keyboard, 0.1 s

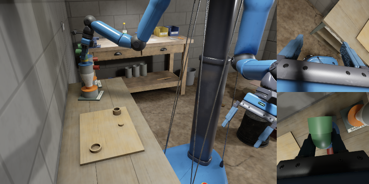R -364 324 1196, -31 95 -2, -3 1 100, 40. L 313 386 470, -51 83 -23, -69 -24 68, 94. Base. Camera 615, -1 44 90, 100 3 0

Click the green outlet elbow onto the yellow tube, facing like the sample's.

R> x11
